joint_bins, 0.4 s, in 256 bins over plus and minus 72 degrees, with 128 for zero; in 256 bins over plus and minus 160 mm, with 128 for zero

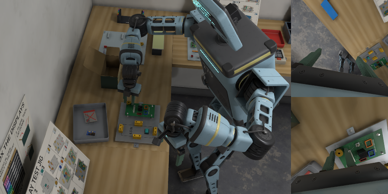R joints 103 37 -96 103 -100 80 -164, 476 -164 51, 0 0 -100, -78 63 0, 30. L joints 128 55 -88 89 100 -106 45, 512 361 306, 0 0 -100, 17 -98 0, 110. Torso joints 448. Base. Camera 958 1077 1430, -30 -64 -71, -93 38 5

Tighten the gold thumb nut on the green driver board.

127 128 129 128 127 129 146 0 128 128 128 128 128 128 128 255 128 128 128 128
